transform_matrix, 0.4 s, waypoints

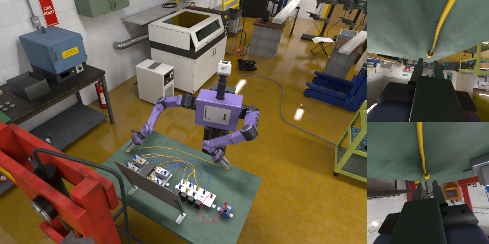R 423 -617 892, 54 -57 -62, 72 69 0, 27. L 366 146 890, 14 78 -61, -98 18 0, 26. Base. Camera 1549 125 2244, -74 -20 -64, -28 96 2
right matrix: -0.430 0.720 0.545 0.423 0.443 0.694 -0.567 -0.617 -0.787 -0.003 -0.618 0.892; gripper: 0.027
left matrix: -0.107 -0.984 0.145 0.366 -0.604 0.180 0.776 0.146 -0.790 -0.004 -0.614 0.890; gripper: 0.026
base: 0.000 0.000 0.000

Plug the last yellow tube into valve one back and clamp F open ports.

right matrix: -0.414 0.737 0.534 0.422 0.449 0.676 -0.584 -0.616 -0.792 -0.002 -0.611 0.869
left matrix: -0.107 -0.984 0.145 0.364 -0.605 0.180 0.775 0.148 -0.789 -0.004 -0.615 0.868
